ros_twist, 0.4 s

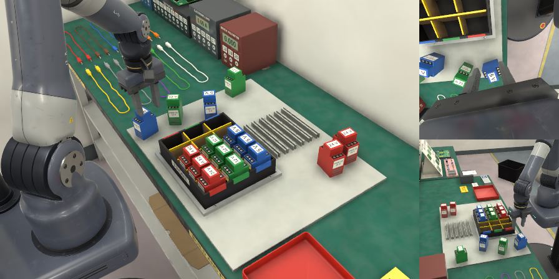R 341 239 128, 0 -1 -100, -98 -21 0, 43. Base. Camera 81 -622 756, 34 68 -65, 86 -50 -7

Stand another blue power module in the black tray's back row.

twist: {linear: {x: -0.013, y: 0.086, z: -0.016}, angular: {x: 0.00, y: -0.01, z: 0.10}}
gripper: {position: 0.043}
cmd_vel: {linear: {x: 0.000, y: 0.000}, angular: {z: 0.000}}
